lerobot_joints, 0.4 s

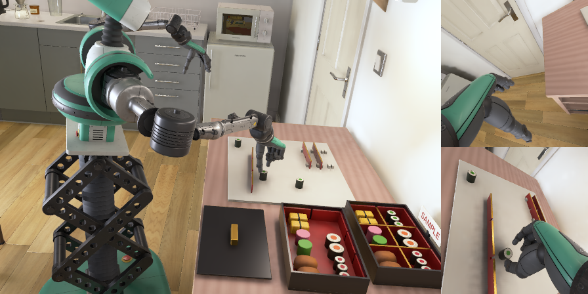R joints 87 79 -90 112 86 -44 -2, 491 -274 60, 0 0 -100, 82 58 0, 21, tips 15 22 124, 16 72 125, 7 43 74, -10 40 66, -21 39 59. L joints 65 96 -42 132 75 -75 50, 423 339 211, 0 0 -100, -98 -18 0, 96, tips 15 12 123, 21 -106 124, 4 -106 125, -13 -107 122, -28 -104 102. Torso joints 252. Base. Camera -73 -1354 689, 32 85 -43, 95 -32 7
{"right_j1.pos": 86.5, "right_j2.pos": 78.9, "right_j3.pos": -90.2, "right_j4.pos": 112.1, "right_j5.pos": 85.7, "right_j6.pos": -44.2, "right_j7.pos": -2.3, "right_grip.pos": 22, "right_thumb_x.pos": 15.0, "right_thumb_y.pos": 21.5, "right_thumb_z.pos": 124.0, "right_index_x.pos": 15.5, "right_index_y.pos": 71.7, "right_index_z.pos": 125.0, "right_middle_x.pos": 6.6, "right_middle_y.pos": 43.3, "right_middle_z.pos": 74.1, "right_ring_x.pos": -10.0, "right_ring_y.pos": 40.0, "right_ring_z.pos": 65.9, "right_little_x.pos": -21.5, "right_little_y.pos": 39.5, "right_little_z.pos": 59.2, "left_j1.pos": 64.6, "left_j2.pos": 95.5, "left_j3.pos": -42.3, "left_j4.pos": 132.0, "left_j5.pos": 74.6, "left_j6.pos": -75.2, "left_j7.pos": 50.3, "left_grip.pos": 100, "left_thumb_x.pos": 15.1, "left_thumb_y.pos": 12.0, "left_thumb_z.pos": 123.1, "left_index_x.pos": 21.1, "left_index_y.pos": -105.7, "left_index_z.pos": 124.2, "left_middle_x.pos": 4.0, "left_middle_y.pos": -106.2, "left_middle_z.pos": 125.3, "left_ring_x.pos": -12.5, "left_ring_y.pos": -106.9, "left_ring_z.pos": 121.5, "left_little_x.pos": -28.1, "left_little_y.pos": -104.4, "left_little_z.pos": 102.2, "t1.pos": 252.4, "forward.pos": 0.0, "left.pos": 0.0, "turn_left.pos": 0.0}

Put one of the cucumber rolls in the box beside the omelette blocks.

{"right_j1.pos": 84.2, "right_j2.pos": 78.1, "right_j3.pos": -91.2, "right_j4.pos": 111.1, "right_j5.pos": 83.9, "right_j6.pos": -41.3, "right_j7.pos": -2.2, "right_grip.pos": 22, "right_thumb_x.pos": 15.0, "right_thumb_y.pos": 21.6, "right_thumb_z.pos": 125.0, "right_index_x.pos": 14.5, "right_index_y.pos": 71.6, "right_index_z.pos": 125.0, "right_middle_x.pos": 6.6, "right_middle_y.pos": 43.3, "right_middle_z.pos": 74.2, "right_ring_x.pos": -10.0, "right_ring_y.pos": 40.0, "right_ring_z.pos": 65.8, "right_little_x.pos": -21.3, "right_little_y.pos": 39.5, "right_little_z.pos": 59.2, "left_j1.pos": 64.7, "left_j2.pos": 95.6, "left_j3.pos": -42.3, "left_j4.pos": 132.1, "left_j5.pos": 74.6, "left_j6.pos": -75.2, "left_j7.pos": 50.3, "left_grip.pos": 100, "left_thumb_x.pos": 15.1, "left_thumb_y.pos": 12.0, "left_thumb_z.pos": 123.1, "left_index_x.pos": 21.1, "left_index_y.pos": -105.7, "left_index_z.pos": 124.2, "left_middle_x.pos": 4.0, "left_middle_y.pos": -106.2, "left_middle_z.pos": 125.3, "left_ring_x.pos": -12.5, "left_ring_y.pos": -106.9, "left_ring_z.pos": 121.5, "left_little_x.pos": -28.1, "left_little_y.pos": -104.4, "left_little_z.pos": 102.2, "t1.pos": 252.4, "forward.pos": -0.1, "left.pos": -0.1, "turn_left.pos": 0.0}
